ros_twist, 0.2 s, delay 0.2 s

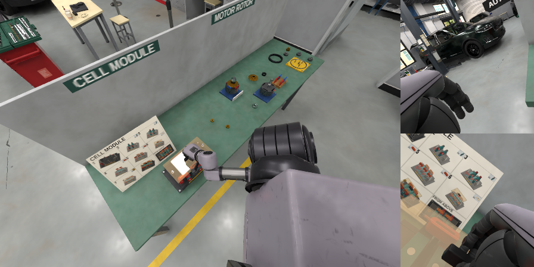R 309 -389 953, 17 -9 -98, 81 -55 19, 8, tips 15 35 124, 21 58 125, 5 58 125, -12 42 56, -28 40 51. L 229 276 1057, 30 -14 -94, -95 -10 -29, 42, tips 15 -18 124, 23 -75 125, 5 -75 125, -13 -76 122, -34 -76 109. Base. Camera 173 -67 1787, 10 -51 -86, -98 -19 0

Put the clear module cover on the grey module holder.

right_twist: {linear: {x: 0.001, y: -0.001, z: 0.006}, angular: {x: 0.00, y: 0.00, z: 0.00}}
right_gripper: {position: 0.012}
right_thumb: {thumb_x: -0.003, thumb_y: -0.026, thumb_z: 0.006}
right_index: {index_x: 0.000, index_y: 0.013, index_z: 0.002}
right_middle: {middle_x: 0.000, middle_y: 0.010, middle_z: 0.003}
right_ring: {ring_x: 0.000, ring_y: 0.000, ring_z: 0.000}
right_little: {little_x: 0.000, little_y: 0.000, little_z: 0.000}
left_twist: {linear: {x: 0.000, y: 0.000, z: 0.000}, angular: {x: 0.00, y: 0.00, z: 0.00}}
left_gripper: {position: 0.042}
left_thumb: {thumb_x: 0.000, thumb_y: 0.000, thumb_z: 0.000}
left_index: {index_x: 0.000, index_y: 0.000, index_z: 0.000}
left_middle: {middle_x: 0.000, middle_y: 0.000, middle_z: 0.000}
left_ring: {ring_x: 0.000, ring_y: 0.000, ring_z: 0.000}
left_little: {little_x: 0.000, little_y: 0.000, little_z: 0.000}
cmd_vel: {linear: {x: 0.000, y: 0.000}, angular: {z: 0.00}}
